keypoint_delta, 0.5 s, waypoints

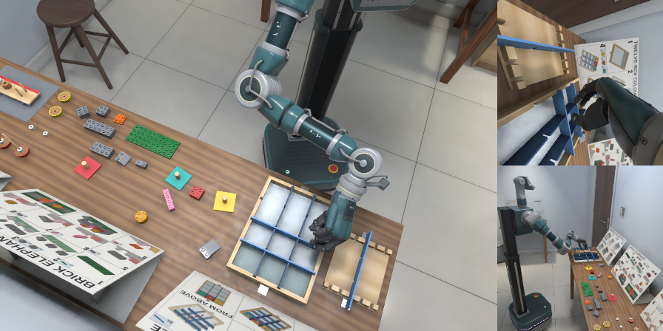R 196 823 236, -58 81 -9, 9 -4 -99, 22, tips 15 28 124, 24 66 126, 6 65 125, -10 40 66, -21 39 60. Base. Camera 901, 3 89 46, 100 -3 0

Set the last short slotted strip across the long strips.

R551495510513506434563509445t500500500i500500500m500500500r500500499l500500500
